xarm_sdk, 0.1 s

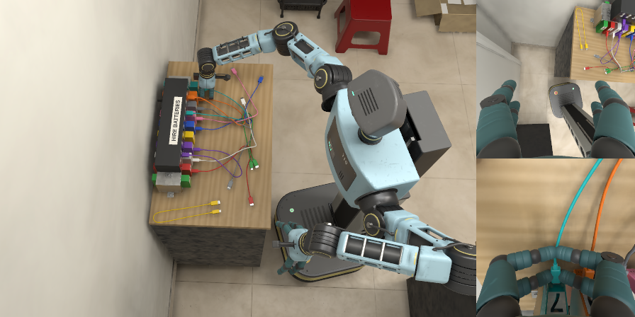R 436 -536 815, 5 -1 -100, 27 96 0, 0, tips 19 -5 108, 19 6 108, -19 11 107, -19 -11 107. L 342 228 1154, 29 -21 -93, -21 -97 15, 112, tips 19 66 131, 19 -66 131, -19 -66 131, -19 66 131. Base. Camera 522 477 2435, -8 -39 -92, -97 22 -1
right.set_servo_cartesian([436.4, -535.8, 815.3, 180.0, 2.9, 164.5])
right.set_gripper_position(0)
right.move_thumb(18.6, -5.1, 107.8)
right.move_index(18.6, 5.7, 107.8)
right.move_middle(-18.6, 11.2, 107.3)
right.move_ring(-18.6, -11.0, 107.4)
left.set_servo_cartesian([341.7, 227.9, 1154.3, 170.7, -19.2, -9.3])
left.set_gripper_position(850)
left.move_thumb(18.6, 66.1, 131.0)
left.move_index(18.6, -66.1, 131.0)
left.move_middle(-18.6, -66.1, 131.0)
left.move_ring(-18.6, 66.1, 131.0)
base.move(0.0, 0.0, 0.0)

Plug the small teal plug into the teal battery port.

right.set_servo_cartesian([441.4, -536.9, 814.6, 179.9, 2.7, 164.5])
right.move_thumb(18.6, 7.6, 96.2)
right.move_index(18.6, -12.7, 89.2)
right.move_middle(-18.6, -7.2, 90.6)
right.move_ring(-18.6, 7.5, 90.7)
left.set_servo_cartesian([343.0, 227.4, 1154.0, 170.7, -19.0, -9.3])
base.move(0.1, 0.0, 0.0)
